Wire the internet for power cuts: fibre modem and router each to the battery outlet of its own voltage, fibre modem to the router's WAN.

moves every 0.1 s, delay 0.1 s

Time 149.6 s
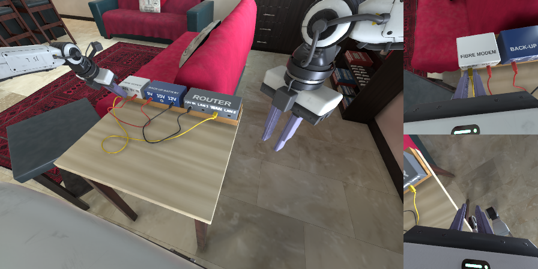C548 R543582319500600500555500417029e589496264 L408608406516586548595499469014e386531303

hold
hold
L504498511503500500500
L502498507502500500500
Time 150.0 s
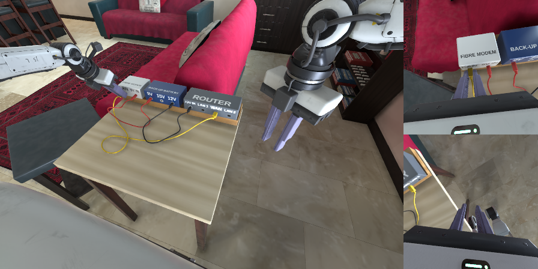C548 R543582319500600500555500417029e589496263 L408608406516586548595500469014e386531302

L500499503501500500500
L499499500500500500500
L499500499
L499500498
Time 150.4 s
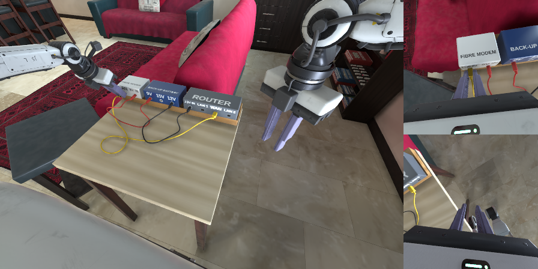C548 R543582319500600500555500417029e589496263 L408608405516586548595500469014e385530301

hold
hold
L499500498500500500516
hold
hold
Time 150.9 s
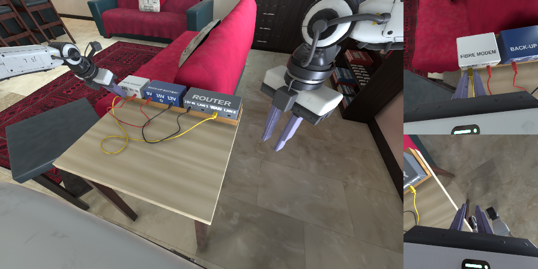C548 R543582319500600500555500417029e589496263 L408608405516586549595500469014e385530301

hold
hold
hold
hold
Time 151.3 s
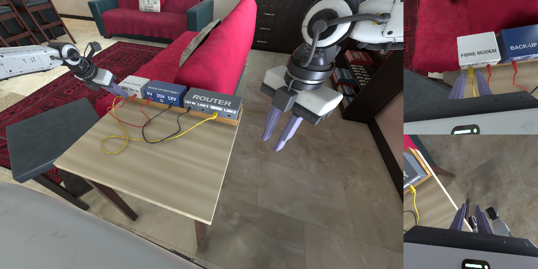C548 R543582319500600500555500417029e589496263 L408608405516586548595500469030e385530301

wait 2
L499495497
L498489493
L495480487
L493472482
